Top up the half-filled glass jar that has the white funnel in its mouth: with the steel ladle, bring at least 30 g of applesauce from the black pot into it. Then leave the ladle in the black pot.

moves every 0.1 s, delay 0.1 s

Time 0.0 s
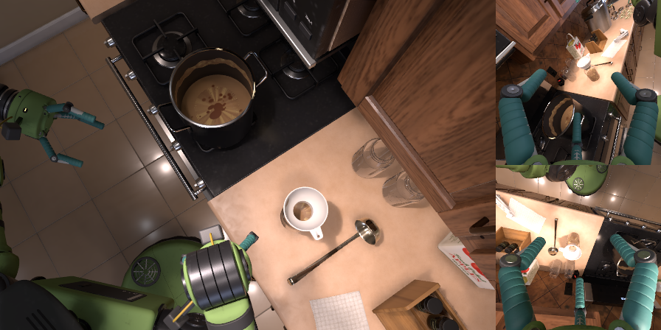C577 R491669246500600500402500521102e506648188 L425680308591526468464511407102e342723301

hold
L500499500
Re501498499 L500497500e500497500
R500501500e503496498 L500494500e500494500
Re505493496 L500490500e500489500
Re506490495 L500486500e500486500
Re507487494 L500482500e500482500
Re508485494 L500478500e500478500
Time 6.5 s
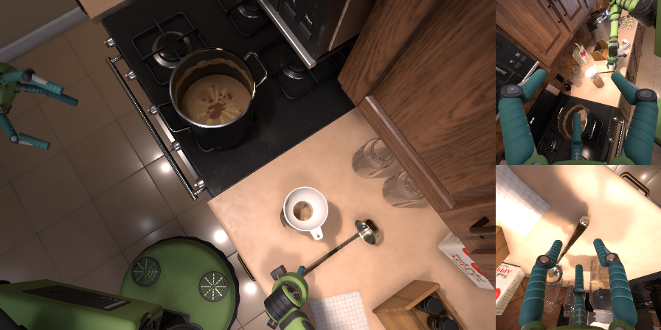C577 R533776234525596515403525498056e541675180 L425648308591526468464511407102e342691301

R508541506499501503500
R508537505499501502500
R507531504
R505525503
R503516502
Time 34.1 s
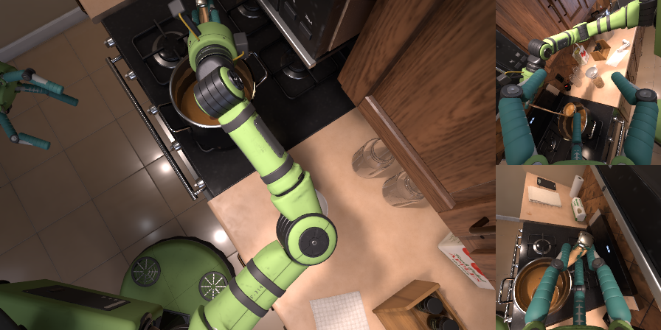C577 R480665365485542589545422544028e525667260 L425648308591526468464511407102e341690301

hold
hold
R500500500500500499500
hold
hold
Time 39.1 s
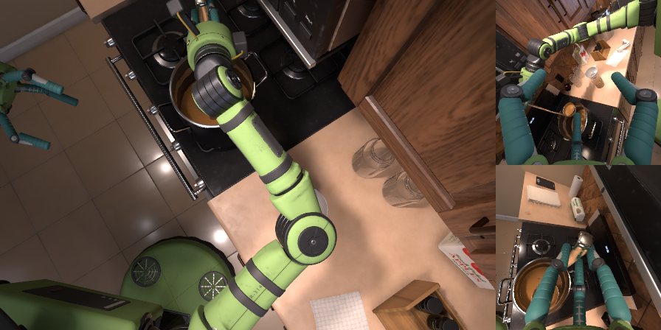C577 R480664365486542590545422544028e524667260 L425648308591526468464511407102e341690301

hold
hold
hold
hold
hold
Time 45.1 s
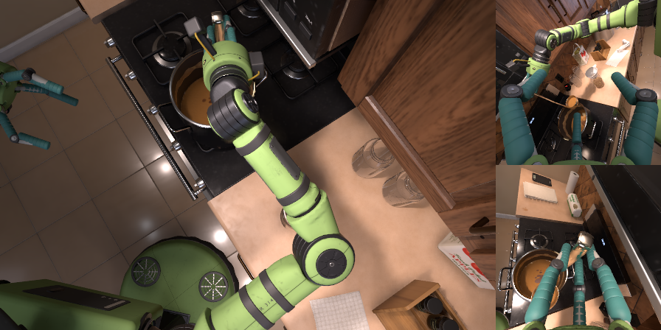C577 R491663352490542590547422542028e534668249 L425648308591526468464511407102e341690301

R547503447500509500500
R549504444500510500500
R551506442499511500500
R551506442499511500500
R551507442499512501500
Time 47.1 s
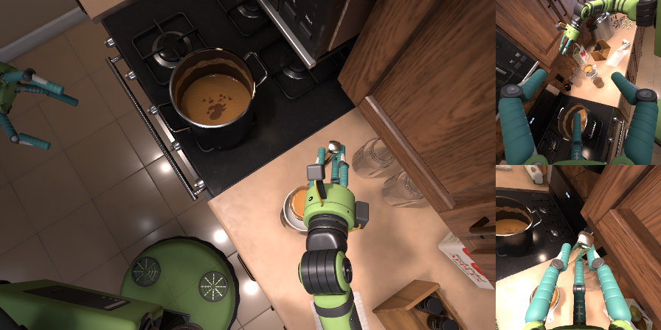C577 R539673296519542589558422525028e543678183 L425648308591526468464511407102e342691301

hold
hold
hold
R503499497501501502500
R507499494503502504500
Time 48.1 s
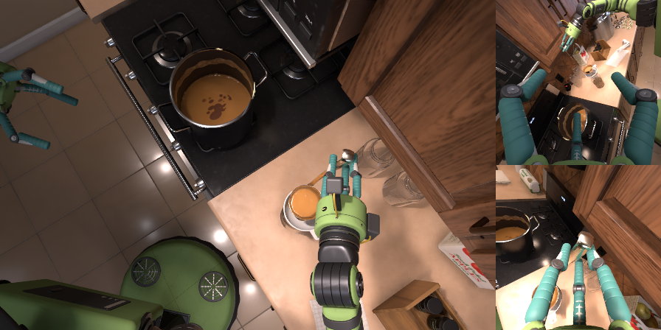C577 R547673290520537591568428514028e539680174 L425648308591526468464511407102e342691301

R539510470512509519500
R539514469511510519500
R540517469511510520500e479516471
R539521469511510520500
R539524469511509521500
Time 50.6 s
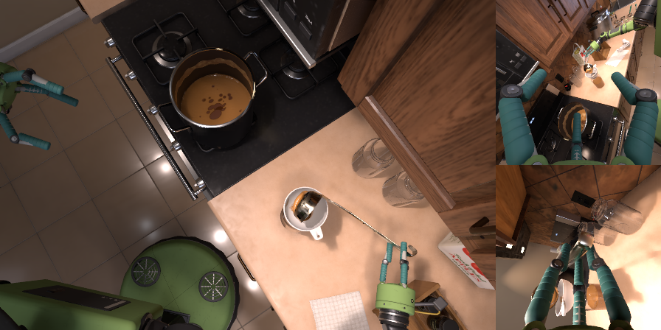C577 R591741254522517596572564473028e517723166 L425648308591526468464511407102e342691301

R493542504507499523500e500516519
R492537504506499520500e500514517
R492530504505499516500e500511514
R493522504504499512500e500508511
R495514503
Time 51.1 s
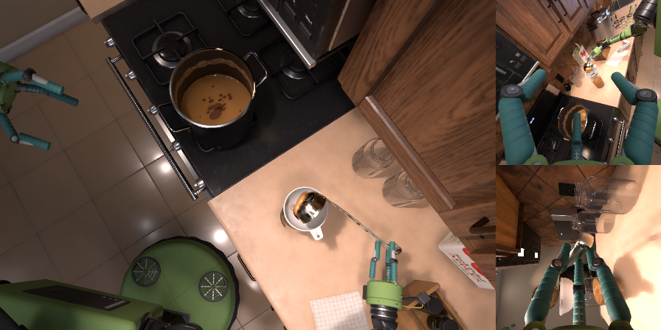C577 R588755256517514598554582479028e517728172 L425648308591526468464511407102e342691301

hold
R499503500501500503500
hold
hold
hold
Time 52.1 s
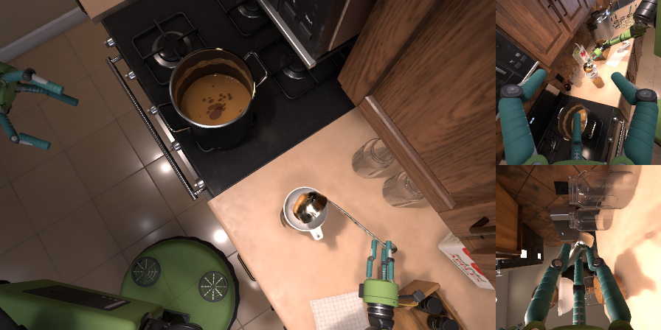C577 R587757256516513598552583480028e517729173 L425648308591526468464511407102e342691301

hold
hold
hold
hold
hold
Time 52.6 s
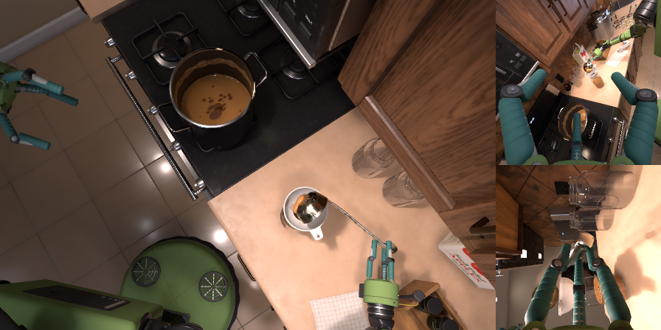C577 R587756256516513598552583480028e517729173 L425648308591526468464511407102e342691301

hold
hold
hold
hold
hold
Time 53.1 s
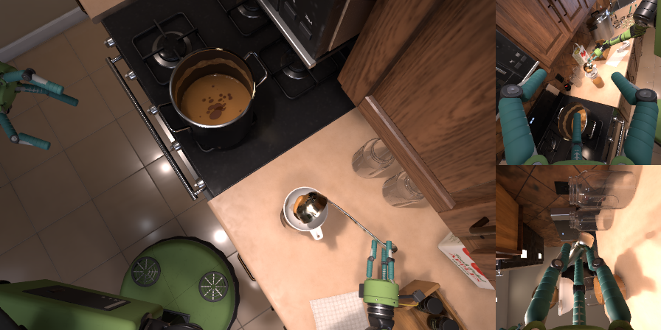C577 R587756256516513598552583480028e517729173 L425648308591526468464511407102e342691301

hold
hold
hold
hold
hold
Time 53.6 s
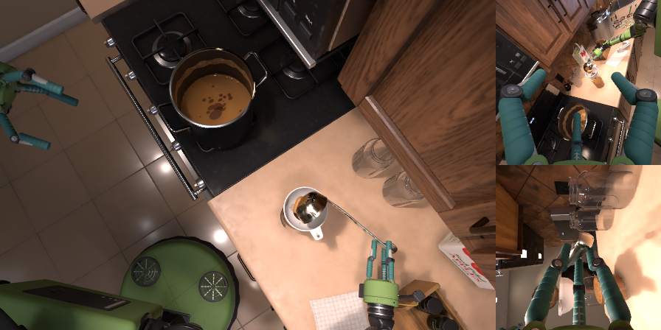C577 R587756256516513598552583480028e517729173 L425648308591526468464511407102e342691301

hold
hold
hold
hold
hold
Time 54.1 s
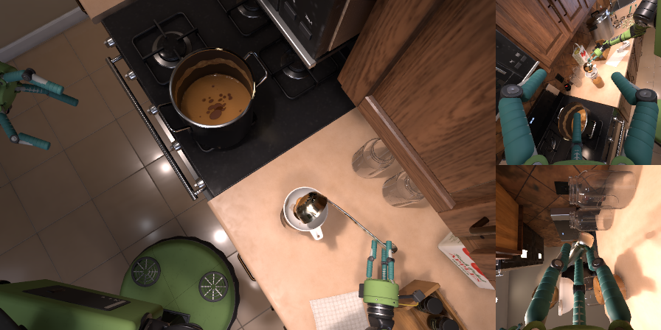C577 R587756256516513598552583480028e517729173 L425648308591526468464511407102e342691301

hold
hold
hold
hold
hold
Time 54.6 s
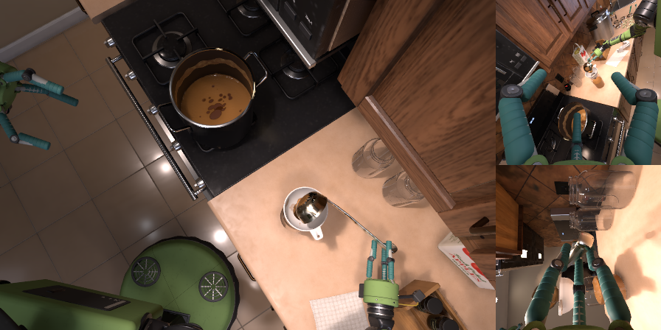C577 R587756256516513598552583480028e517729173 L425648308591526468464511407102e342691301

hold
hold
hold
hold
hold
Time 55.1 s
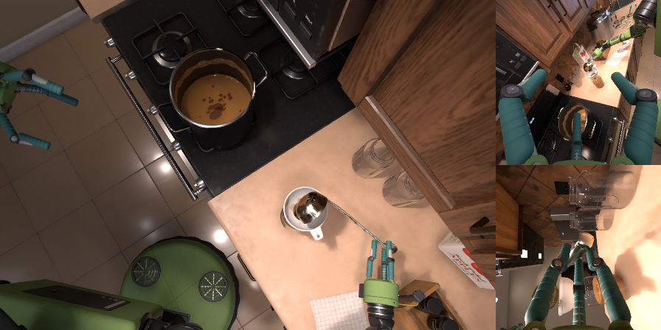C577 R587756256516513598552583480028e517729173 L425648308591526468464511407102e342691301

hold
hold
hold
hold
hold
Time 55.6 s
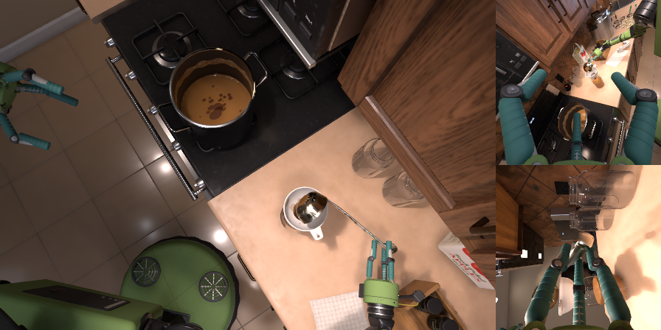C577 R587756256516513598552583480028e517729173 L425648308591526468464511407102e342691301

hold
hold
hold
hold
hold
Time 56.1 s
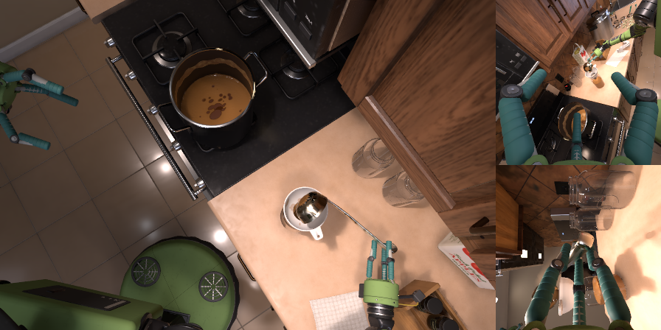C577 R587756256516513598552583480028e517729173 L425648308591526468464511407102e342691301

hold
hold
hold
hold
hold
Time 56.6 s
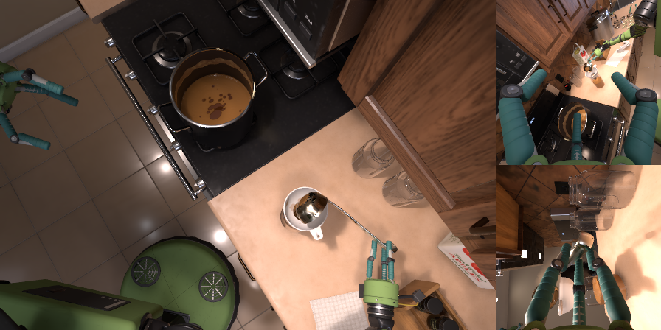C577 R587756256516513598552583480028e517729173 L425648308591526468464511407102e342691301

hold
hold
hold
hold
hold
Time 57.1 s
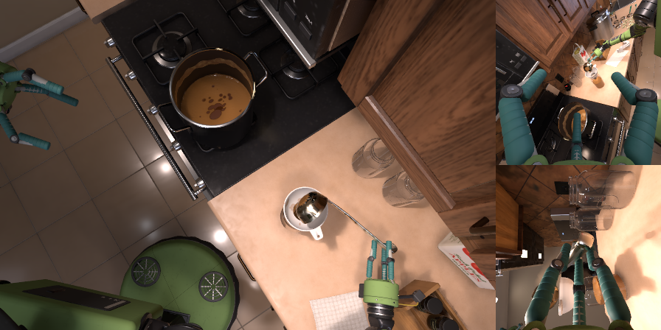C577 R587756256516513598552583480028e517729173 L425648308591526468464511407102e342691301

hold
hold
hold
hold
hold
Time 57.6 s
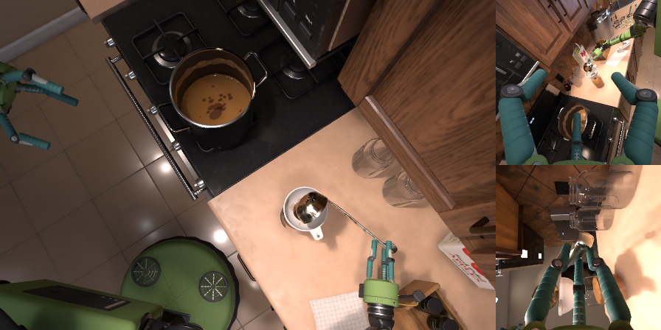C577 R587756256516513598552583480028e517729173 L425648308591526468464511407102e342691301

hold
hold
R500498500
R503491498500501496500
R506481496499501491500
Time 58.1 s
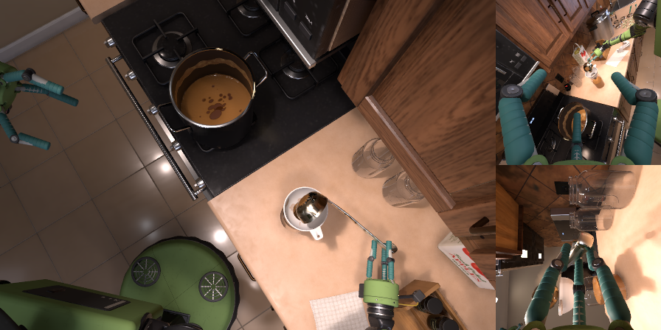C577 R588756256516513598552583480028e517729173 L425648308591526468464511407102e342691301

R510468494498502484500
R511458492497502479500
R511450493497502476500
R509446494497502474500
R507443497497501473500
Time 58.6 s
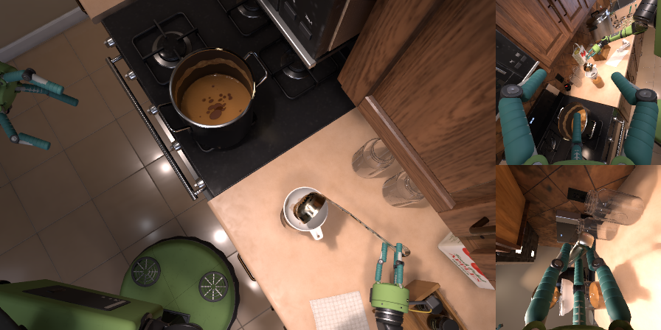C577 R592740253523512597573563475028e517724167 L425648308591526468464511407102e342691301

R503442499497500473500
R500441501496499473500
R497441503496499473500e503486489
R493441506496498473500e504486491
R490442508496497473500e505485492
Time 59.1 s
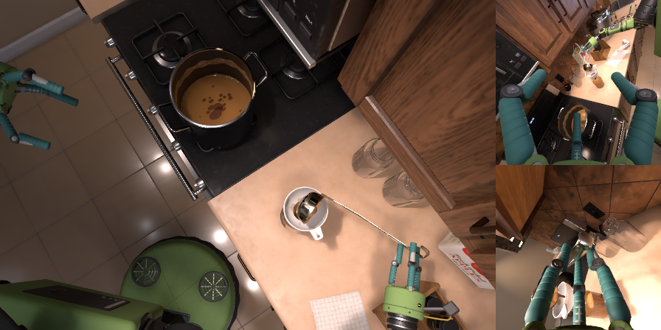C577 R592720254525510596590535473028e518718162 L425648308591526468464511407102e342691301

R487443511495496473500e507483493
R484445513495495473500e508482494
R481446515494494474500e509481496
R478448517494494474500e511480498
R475450519493493475500e511479498
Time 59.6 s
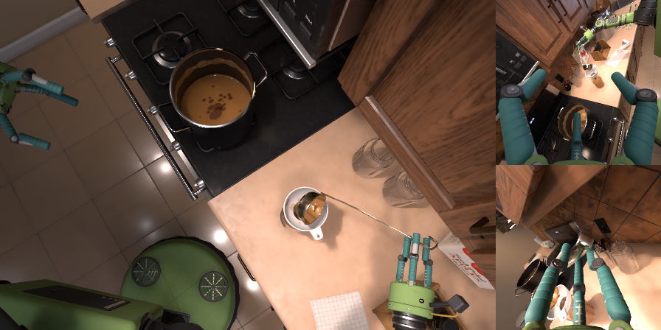C577 R586700258523509597597500477028e521711160 L425648308591526468464511407102e342691301

R472453521493492475500
R469457523492492475500
R466459526492491475500
R462460531491491476500
R457460537491491477500e521468511
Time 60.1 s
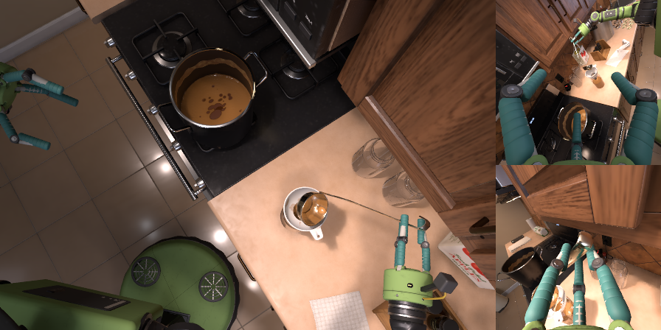C577 R575684267516513598593466489028e526702160 L425648308591526468464511407102e342691301

R451461543491491478500e524466517
R447463547491491479500e526466524
R444467550491490480500e528466532
R443471552490490481500e529466538
R442476553491490482500e529469546
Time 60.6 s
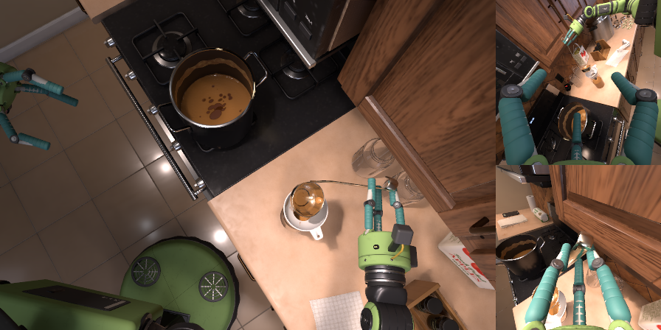C577 R556670284509523597580441506028e535689168 L425648308591526468464511407102e342691301

R442480554491490483500
R441484554492490485500
R441486555492490486500
R440489556493490487500
R440491557493490488500
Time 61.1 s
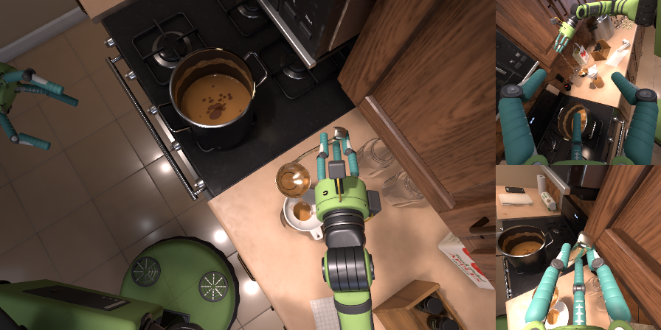C577 R535664305502533595565428523028e545678190 L425648308591526468464511407102e342691301

R441493557494490490500
R442494557494490491500
R442495558495490493500e494473573
R442496558496489494500
R442496559498489496500
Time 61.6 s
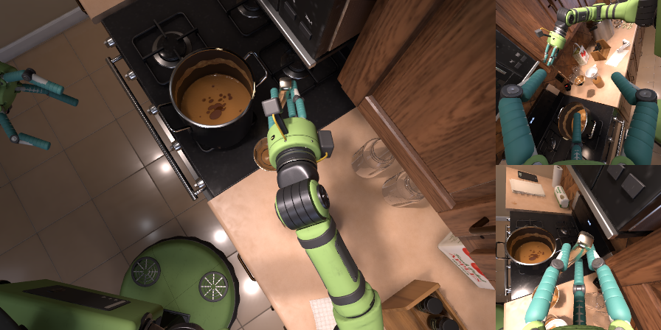C577 R513662326494540591553423537028e545669217 L425648308591526468464511407102e342691301

R443496559499488497500
R443499560500488498500
R444502559500488499500
R446507557500488500500
R451512553500489500500
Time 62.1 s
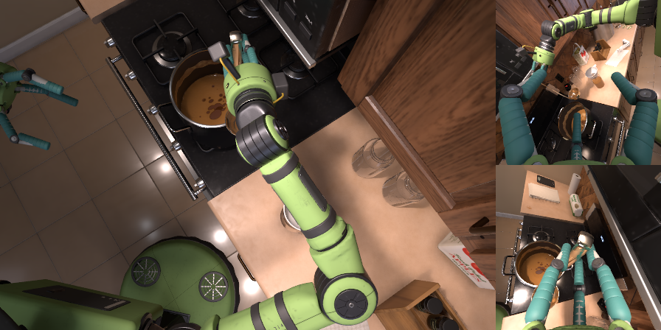C577 R490662351480542589543422546028e537663242 L425648308591526468464511407102e342691301

R459515544501490500500
R469516533501492500500
R481512520
R491507510
hold
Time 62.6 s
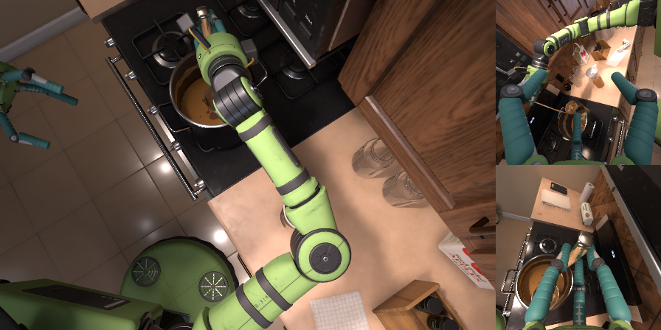C577 R480667361473541587539422549028e529665254 L425648308591526468464511407102e342691301

hold
hold
hold
R500500500499500500500
hold
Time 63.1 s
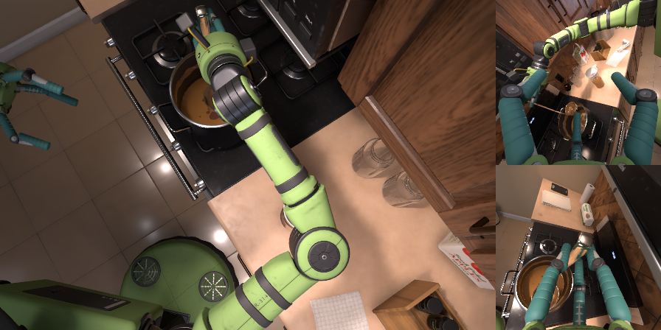C577 R480667362473541587539422549028e529665254 L425648308591526468464511407102e342691301

hold
hold
hold
hold
hold
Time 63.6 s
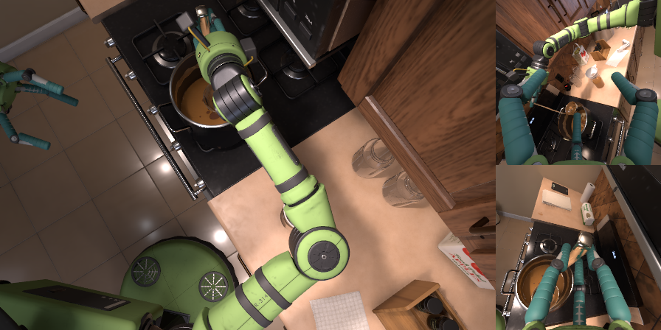C577 R480667361473541587539422549028e529665254 L425648308591526468464511407102e342691301

R497511505
R495523511499500499500e496506506
R492539518e493511511
R490550524
R488558527498500499500
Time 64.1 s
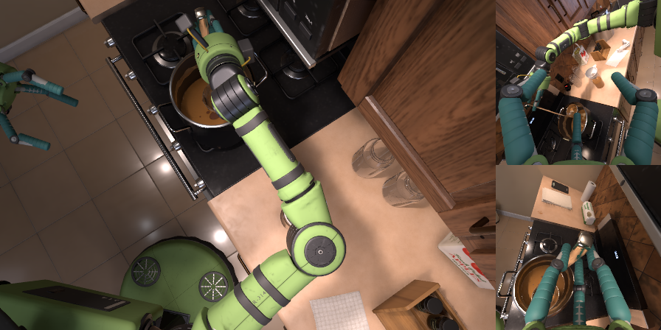C577 R479676366473542587539422550028e527667257 L425648308591526468464511407102e342691301

R487564528
R487566527498500499500
R488567526498500499500
R489567524497500499500
R490566522
